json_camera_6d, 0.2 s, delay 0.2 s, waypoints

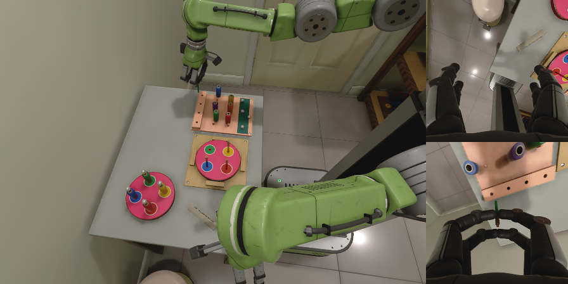R -70 -227 838, -11 52 85, -40 76 -52, 0, tips 18 -8 130, 18 8 131, -18 5 128, -18 -5 129. L 52 222 486, 1 51 86, -26 -83 50, 126, tips 18 74 147, 18 -74 147, -18 -74 147, -18 74 147. Base. Camera 696, -1 -51 -86
{"right": {"position": [-0.070, -0.227, 0.838], "rotation": [0.909, 0.398, -0.122, -0.400, 0.757, -0.516], "gripper": 0.000, "thumb": [0.018, -0.008, 0.130], "index": [0.018, 0.008, 0.131], "middle": [-0.018, 0.005, 0.128], "ring": [-0.018, -0.005, 0.129]}, "left": {"position": [0.052, 0.222, 0.486], "rotation": [-0.964, 0.233, -0.126, -0.265, -0.826, 0.498], "gripper": 0.126, "thumb": [0.018, 0.074, 0.147], "index": [0.018, -0.074, 0.147], "middle": [-0.018, -0.074, 0.147], "ring": [-0.018, 0.074, 0.147]}, "base": [0.000, 0.000, 0.000]}

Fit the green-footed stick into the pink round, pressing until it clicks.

{"right": {"position": [-0.056, -0.222, 0.852], "rotation": [0.909, 0.398, -0.122, -0.401, 0.757, -0.516], "gripper": 0.000, "thumb": [0.018, 0.010, 0.117], "index": [0.020, -0.020, 0.106], "middle": [-0.018, -0.018, 0.109], "ring": [-0.018, 0.018, 0.109]}, "left": {"position": [0.053, 0.223, 0.486], "rotation": [-0.967, 0.223, -0.123, -0.255, -0.831, 0.495], "gripper": 0.126, "thumb": [0.018, 0.074, 0.147], "index": [0.018, -0.074, 0.147], "middle": [-0.018, -0.074, 0.147], "ring": [-0.018, 0.074, 0.147]}, "base": [0.000, 0.000, 0.000]}
